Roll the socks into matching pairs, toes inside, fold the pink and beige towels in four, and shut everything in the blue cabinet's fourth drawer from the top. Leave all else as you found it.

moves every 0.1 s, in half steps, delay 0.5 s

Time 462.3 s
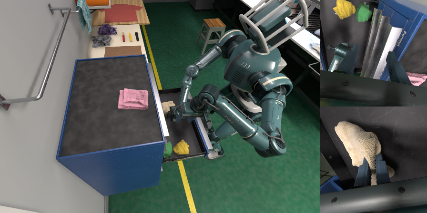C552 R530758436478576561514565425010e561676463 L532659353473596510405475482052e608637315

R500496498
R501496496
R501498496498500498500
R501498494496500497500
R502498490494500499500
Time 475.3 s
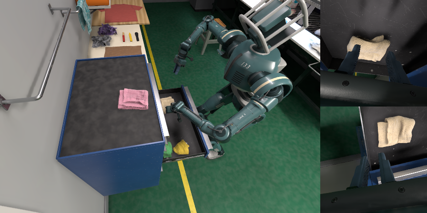C552 R538711499474593473535483408020e599641572 L530744431486587548402495482049e587681350

R488520477507468503500 L498502500500500500497
R488522477507468503500
R488524477507468503500 L498502500500500500497
R488526475506470503500
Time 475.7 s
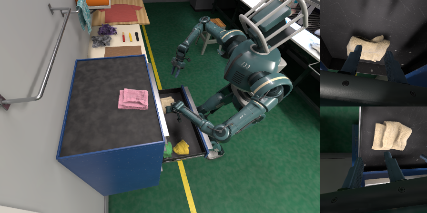C552 R536714495479594472556489418040e592643569 L530744431486587548402494482041e587681350

R488528475506470503500 L498502500500500500497
R488528475507468503500 L498502500
R488530475508468502500 L496504499502500500497
R487532475506468501500e461508468 L496504501504500499500
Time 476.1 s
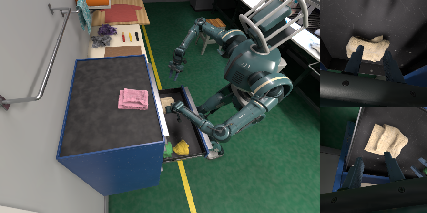C552 R533718490483595473573493432040e583644565 L530745431486587548402494482038e586681350

R485536471504468501500e462510466 L493506503504500499497
R484540466502468500500e461514462 L491508502506500499500
R486548467502468498500 L491512502507500497497
R485550464502468500500 L489514504507500497500
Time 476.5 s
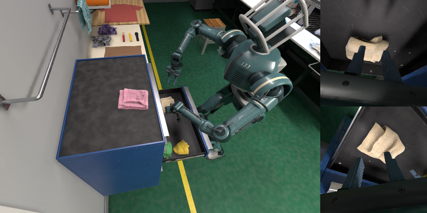C552 R531725484488596474589499454040e575646560 L529745431486587548402494482029e586681351

R486552467502468500500 L489516506506500499497
R487552471502468500500 L489516506506500499500
R490550476502468500500 L490516508506500499497
R494546480502470498500 L492518509506500499500
